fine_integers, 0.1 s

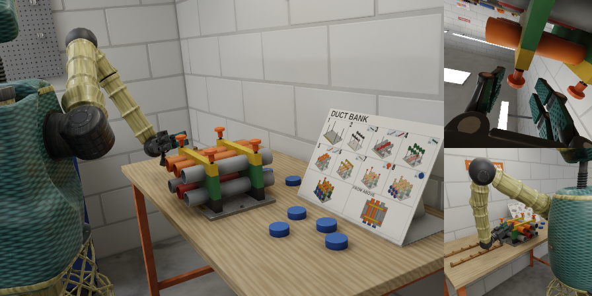R 350 -420 182, -78 -56 27, 59 -81 2, 55. Base. Camera -1107 -723 526, 96 9 -25, 7 -99 -10
35016,-41953,18212,15759,4897,-20571,5493,0,0,0

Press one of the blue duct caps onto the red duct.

37709,-41660,19788,17688,5090,-19233,5493,4,0,3
